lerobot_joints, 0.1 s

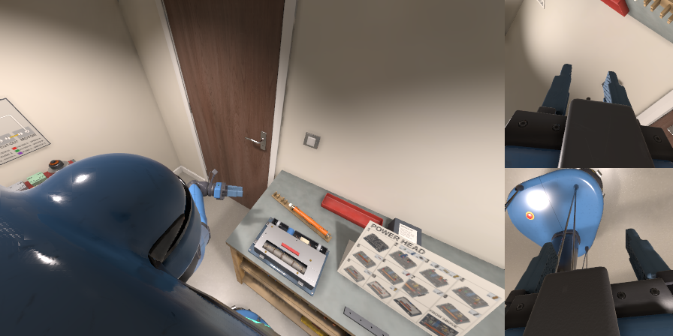R joints 5 -42 108 0 -66 0, 140 -221 828, 0 0 -100, -9 -100 0, 94. L joints 58 24 53 78 -104 105, 479 457 1051, 65 -74 -15, 60 62 -50, 45. Torso joints 845. Base. Head 40 45. Camera 93 53 1774, 54 45 -71, 64 -77 0
{"right_j1.pos": 5.3, "right_j2.pos": -42.0, "right_j3.pos": 107.9, "right_j4.pos": 0.1, "right_j5.pos": -65.8, "right_j6.pos": -0.4, "right_grip.pos": 100, "left_j1.pos": 58.1, "left_j2.pos": 23.6, "left_j3.pos": 53.5, "left_j4.pos": 77.7, "left_j5.pos": -104.3, "left_j6.pos": 104.7, "left_grip.pos": 48, "t1.pos": 845.0, "forward.pos": 0.0, "left.pos": 0.0, "turn_left.pos": 0.0, "pan.pos": 40.0, "tilt.pos": 45.0}

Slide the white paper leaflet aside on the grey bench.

{"right_j1.pos": 5.5, "right_j2.pos": -42.0, "right_j3.pos": 107.9, "right_j4.pos": 0.1, "right_j5.pos": -65.7, "right_j6.pos": -0.5, "right_grip.pos": 100, "left_j1.pos": 58.1, "left_j2.pos": 23.5, "left_j3.pos": 53.7, "left_j4.pos": 77.7, "left_j5.pos": -104.4, "left_j6.pos": 104.8, "left_grip.pos": 48, "t1.pos": 845.0, "forward.pos": -2.7, "left.pos": -5.6, "turn_left.pos": -6.5, "pan.pos": 39.9, "tilt.pos": 45.0}
